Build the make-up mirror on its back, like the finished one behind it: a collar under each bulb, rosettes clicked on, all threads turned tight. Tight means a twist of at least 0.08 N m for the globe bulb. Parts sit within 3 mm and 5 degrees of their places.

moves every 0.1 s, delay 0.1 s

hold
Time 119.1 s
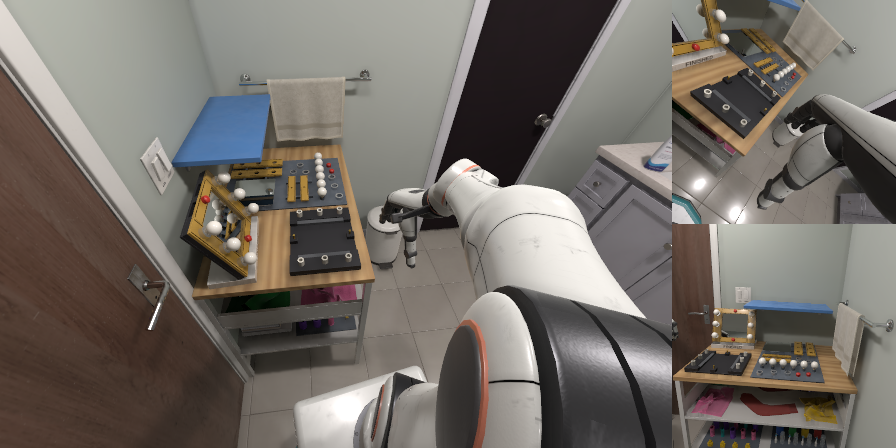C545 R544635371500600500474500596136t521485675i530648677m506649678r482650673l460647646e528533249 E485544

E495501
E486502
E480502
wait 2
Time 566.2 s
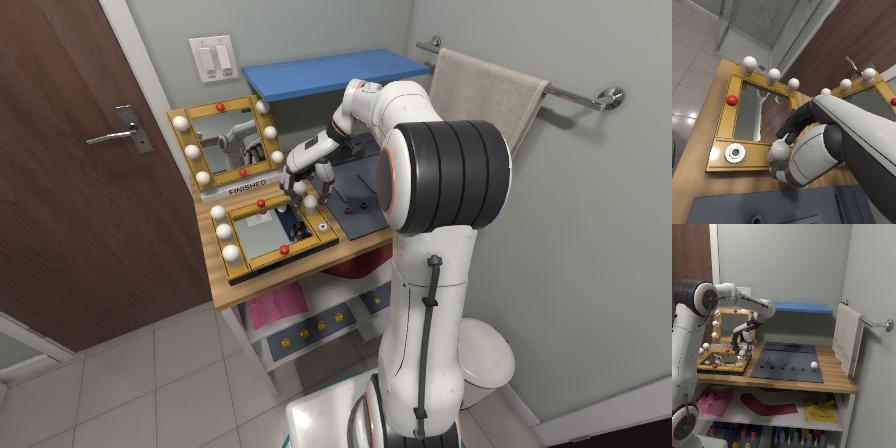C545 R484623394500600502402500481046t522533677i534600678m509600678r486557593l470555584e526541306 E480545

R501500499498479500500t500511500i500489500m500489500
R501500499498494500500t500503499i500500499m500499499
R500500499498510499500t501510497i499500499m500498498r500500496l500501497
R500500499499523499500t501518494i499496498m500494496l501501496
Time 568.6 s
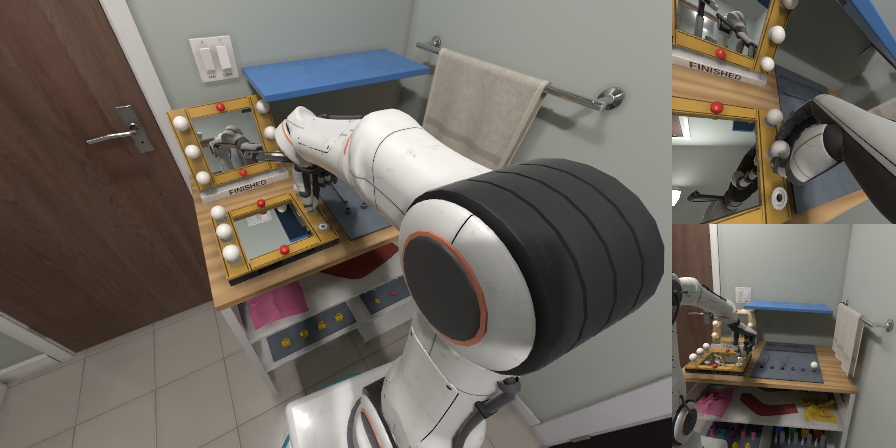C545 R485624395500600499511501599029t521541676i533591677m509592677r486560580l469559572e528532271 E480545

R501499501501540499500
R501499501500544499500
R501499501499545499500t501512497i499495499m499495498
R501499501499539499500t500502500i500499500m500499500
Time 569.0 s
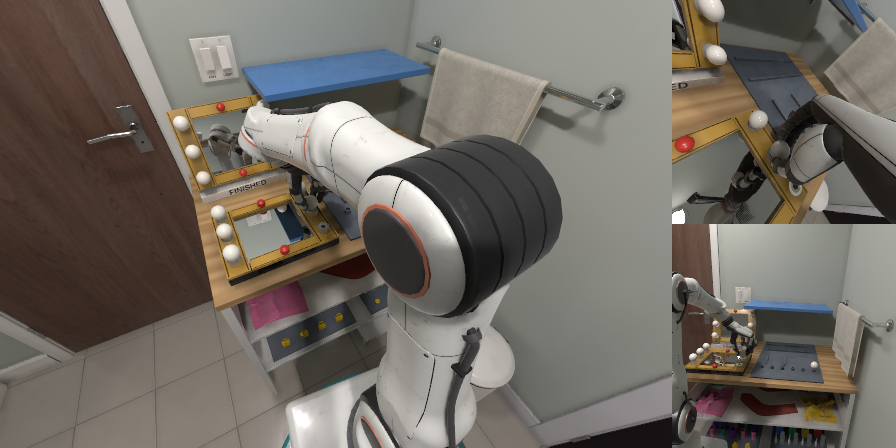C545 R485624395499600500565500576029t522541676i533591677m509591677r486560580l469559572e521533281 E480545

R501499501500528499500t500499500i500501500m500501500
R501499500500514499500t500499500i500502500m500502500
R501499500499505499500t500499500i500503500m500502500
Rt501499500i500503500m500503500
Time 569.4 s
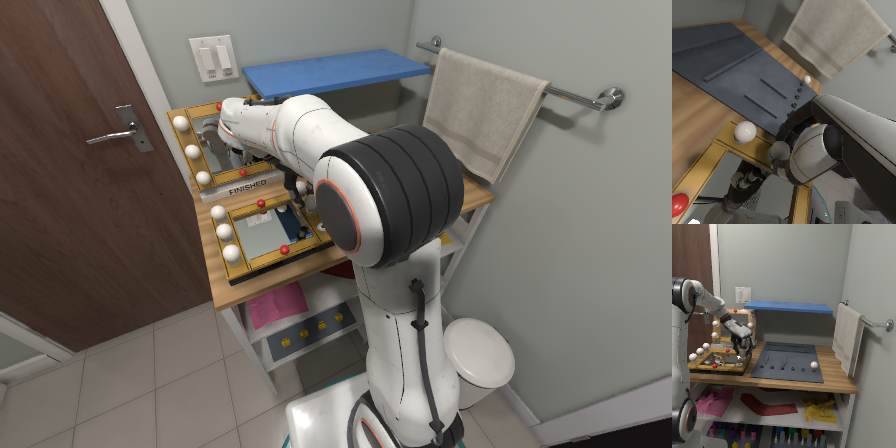C545 R485624395500600501591500542034t521538677i533593677m509593678r486560580l469559572e513537292 E480545

Rt501493500i500507500m500507500r500499502l500499502
Rt501492499m500507500r500499505l500499505
Rt500495500r500496507l501496506
Ri500502501r500498509l501498507
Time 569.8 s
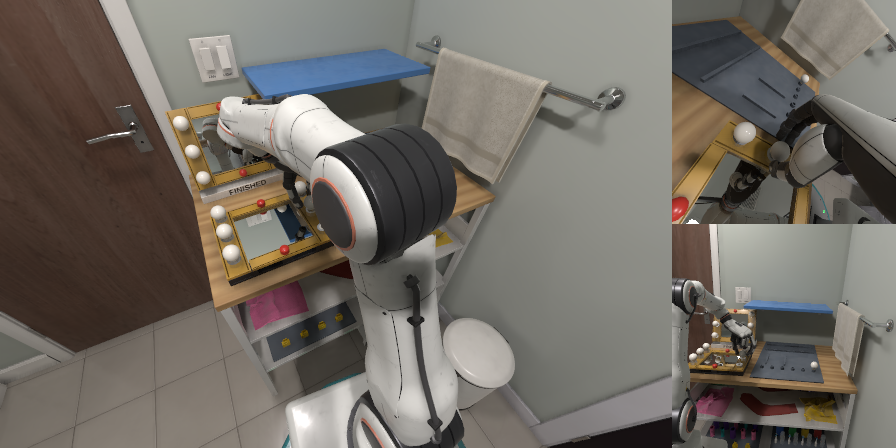C545 R485624395500600500591500542048t522531676i533600677m509601678r486559584l469558576e513537292 E480545

R501499499500495500500l500500505
R501499499500483500500t500501500r500501505l501500505
R501498499500471501500r500500503
R501498499500460501500
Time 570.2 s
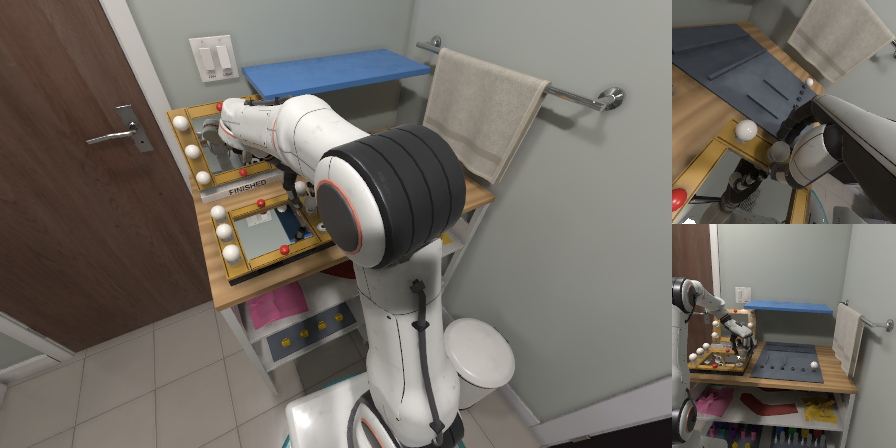C545 R485624395500600499585500552049t522531677i533601678m509601678r486557591l469556582e514536289 E480545

R501498499501455501500l500500501
R501499499501458501500
R501499499501463501500
R500498499501466501500r500500501
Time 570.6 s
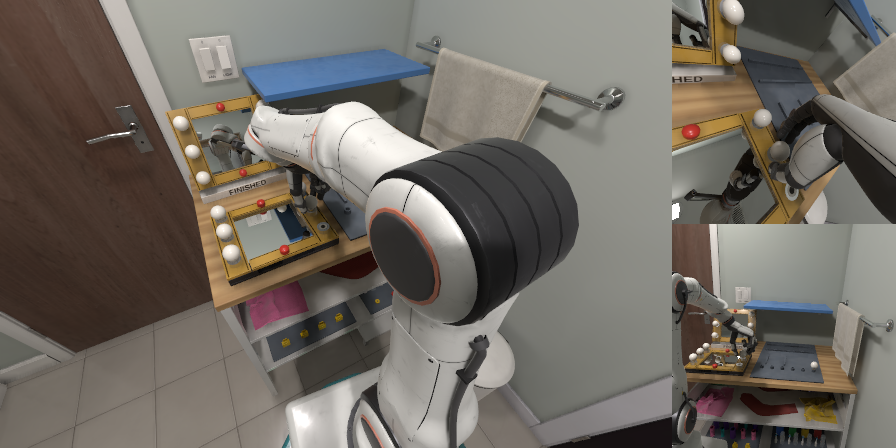C545 R485624395501600499539501592049t522531676i533601678m509601678r486557593l470555584e524532276 E480545

R501498499501472502500
R501498500501477502500
R501499500501479501500
R501498500501479501500
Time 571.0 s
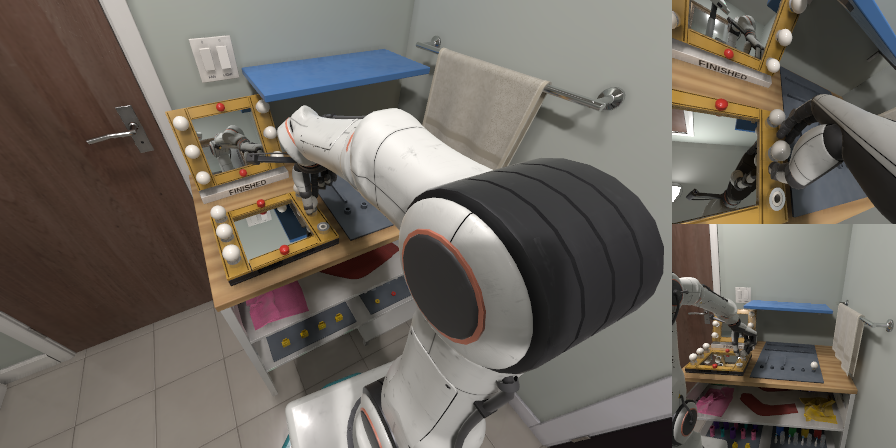C545 R484624395501600499492501600049t522531676i533601678m509601678r486557594l470555585e528532270 E480545

R501499500500478501500
R501499500500479501500
R501499500500479502500
R501499500500479502500
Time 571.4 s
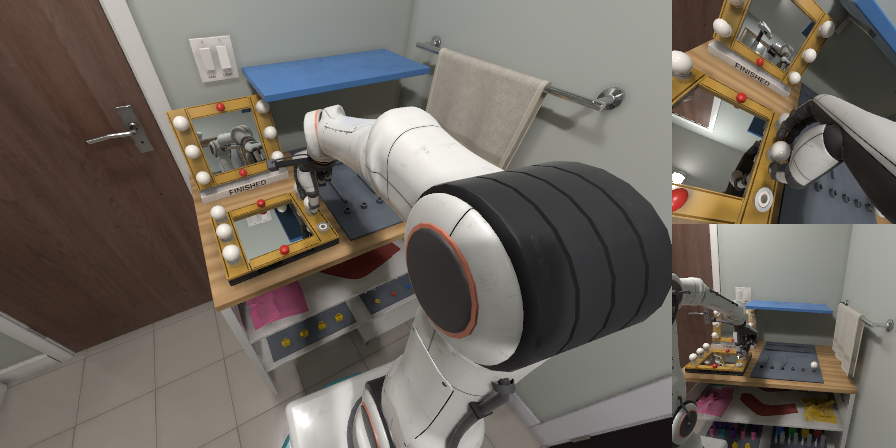C545 R484624395501600500464501593049t522531676i533601678m509601678r486557594l470556585e528532270 E480545

R501499500500478501500
R501499499500476501500
R500499500500475501500
R500500500499474501500
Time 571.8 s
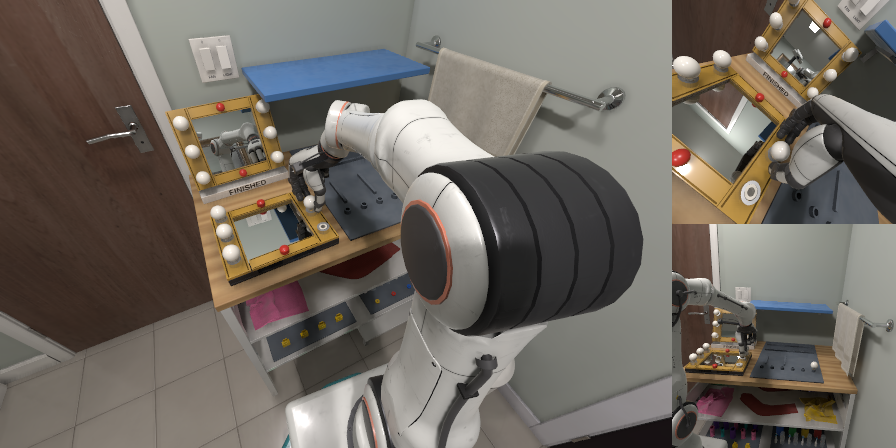C545 R485623395501600501431500572049t522531676i533601678m509601678r486557594l470556585e528532277 E480545

R501499500499471501500
R501499500499466501500
R501500499499463501500t500501500i500498500m500499500
R501500499499459501500t500502500
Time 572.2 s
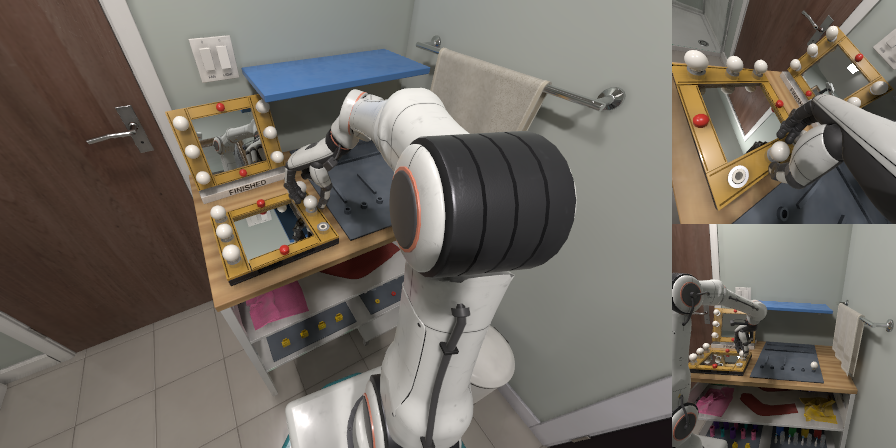C545 R484623395501600501405500533049t522531676i533601678m509601678r486557594l470556585e527535290 E480545

R501499499498455500500t500508499i500496499m500497499r500500498l501500498
R500500500498457500500t500505500i500495500m500495500r499500500l501500500
R500501500498464500500t500508500i500490500m500491500
R501500499498477500500t500504501i500491500m500490501r500500501l500500501
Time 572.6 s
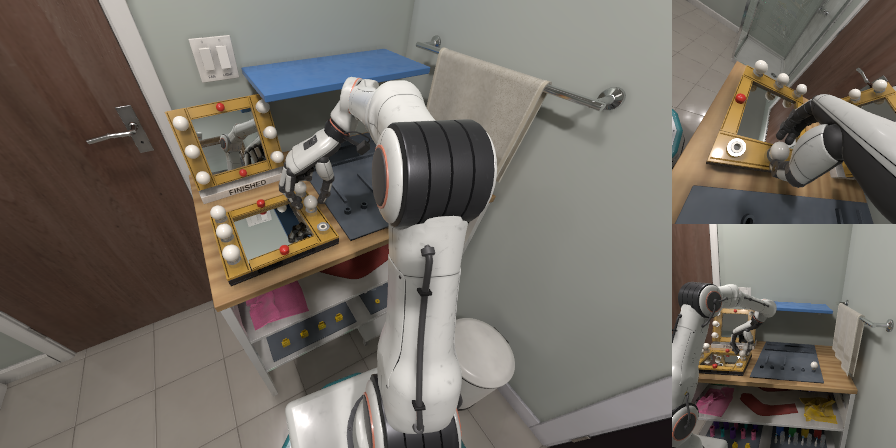C545 R484623394500600502403500476039t522537676i533597678m509598677r486557593l470556584e526541305 E480545

Rt500502499i500501499m500501499r500500499
R500500499498507499500t500510497i499500498m500501498r500500496l500500497
R500500499498520500500t501518495i499495498m500498497l501500496
R500499499499532500500t502519495i499493498m500495498r500500496l501501496
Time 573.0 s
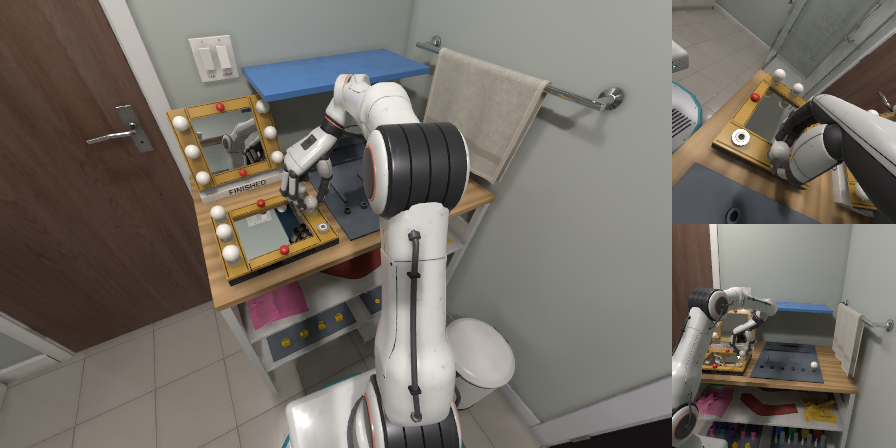C545 R485624394500600501408500461033t521539676i533593677m509594677r486557592l470556584e525544310 E480545

R499499499500542500500t503519495i499491498m500493498r500500496l501501496
R499499498501546500500t503519495r500501496
R499499498502543500500r500501496l501501497
R499499499502540500500r500501496l500501497
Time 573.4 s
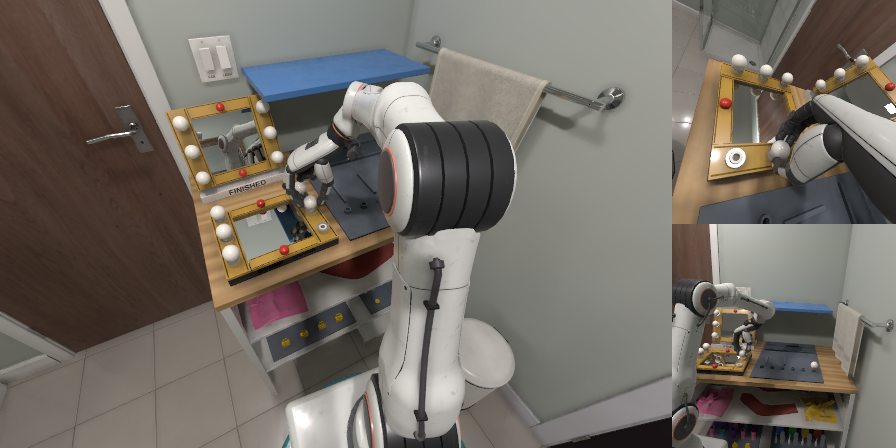C545 R485624395501600498401501517029t521541676i533591677m509592676r486557587l470557578e527537295 E480545

R499499499502535500500r500501496l500501497
R500499499502530500500r500501496l500501497
R500499499502528500500
R500499500501527500500r499502498l500501498
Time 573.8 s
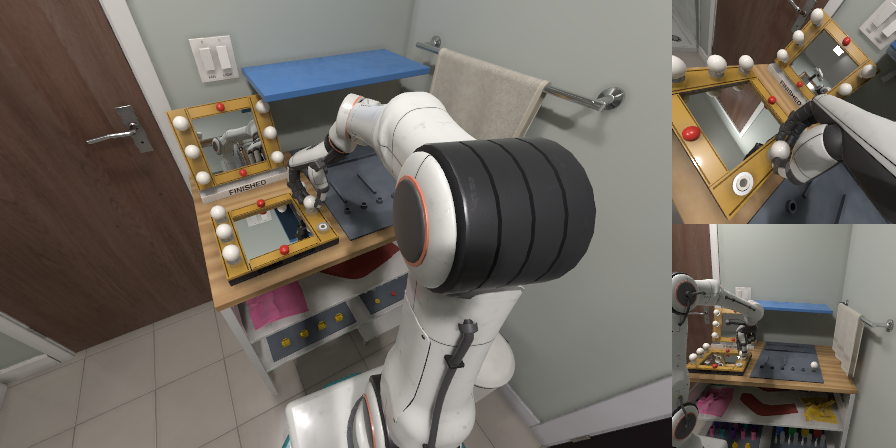C545 R485624395500600499427501569029t521541676i533591677m509591676r486558582l469558574e528532277 E480545

R499499500501524499500
R499499500501522499500
R500499500501521499500r500502499
R500499500501522499500
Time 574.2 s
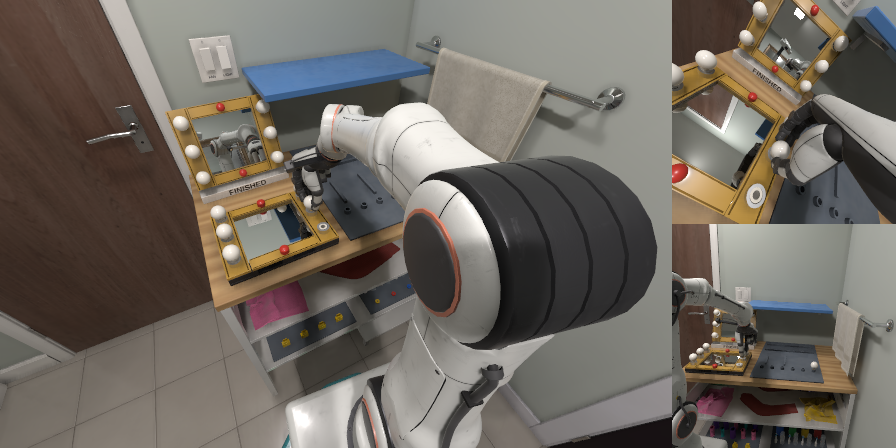C545 R485624395499600499457501590029t521541676i533591677m509592676r486560580l469559573e528532271 E480545

R500499500501522499500
R500499500501521499500
R500499500500522499500
R500499500500522499500
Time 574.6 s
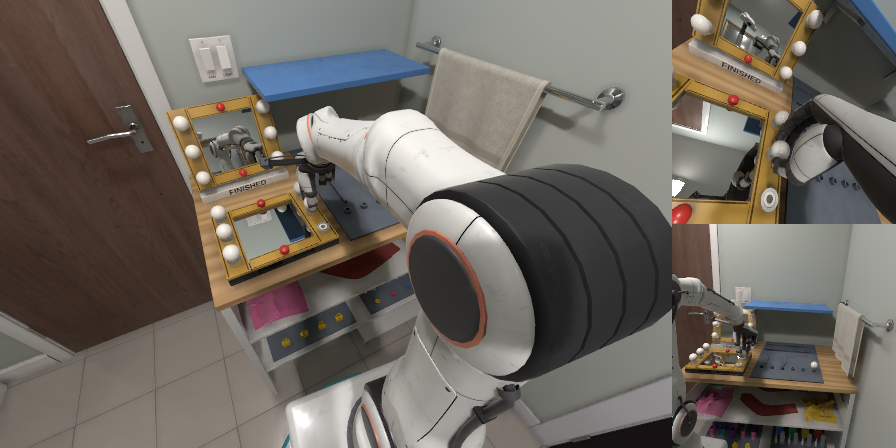C545 R485624395500600500484500599029t521541676i533591677m509592676r486561580l469559573e529532269 E480545

R500499501500522499500
R501499501500528499500
R501499501501534499500
R501499501501538499500
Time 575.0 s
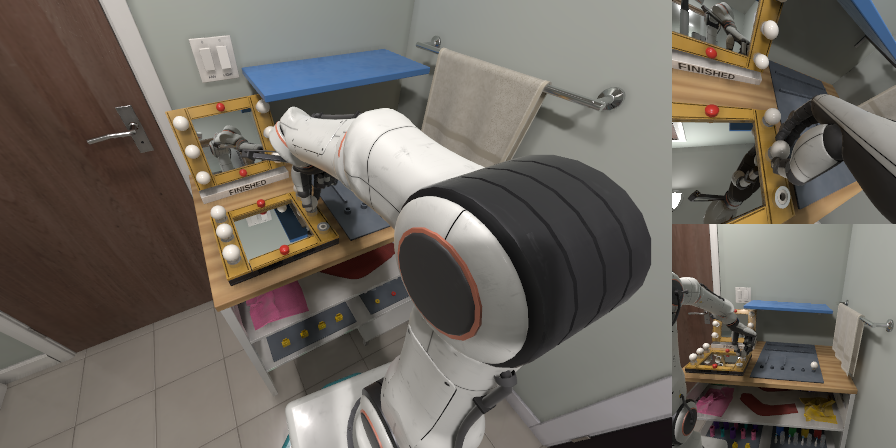C545 R485624395499600499527501596029t521541676i533592677m509592676r486561580l469559573e526532274 E480545

R501499501500543499500
R502499501499545499500t502514497i499494499m500496499
R502499501499540498500t500504499i500498500m500499500
R502499501499531498500t500499500i500501500m500501500
